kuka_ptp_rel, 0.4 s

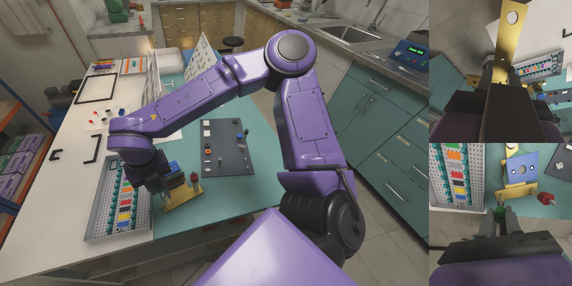R joints 128 32 63 119 91 85 61, 390 -72 150, 0 0 -100, -17 -99 0, 24. L joints 155 -15 -28 83 54 -98 35, 521 319 316, 0 0 -100, 51 -86 0, 34. Torso joints 737. Base. Head -40 49. Camera 111 -50 600, 51 -42 -75, -64 -77 0

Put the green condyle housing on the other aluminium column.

R: PTP_REL {A1 -0.82, A2 -0.06, A3 -0.57, A4 0.43, A5 -0.74, A6 -1.10, A7 0.90}
R: GRIP(18.5)
L: PTP_REL {A1 -0.04, A2 0.01, A3 0.01, A4 -0.07, A5 0.01, A6 -0.03, A7 0.04}
L: GRIP(25.5)
